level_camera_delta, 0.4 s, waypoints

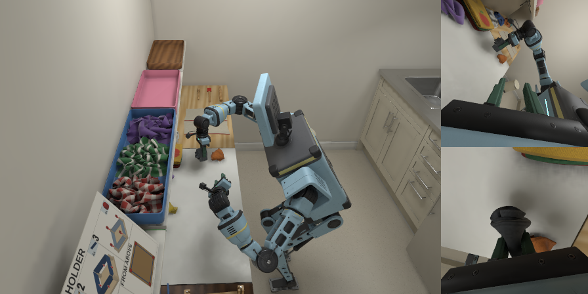R -82 1249 1508, 4 99 -16, -38 17 91, 22. L 16 1089 1126, 2 26 96, 63 -76 19, 38. Base. Camera 1348, 1 62 78, 100 -2 0

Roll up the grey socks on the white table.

R493515519498512499499 L500500500 B500500500
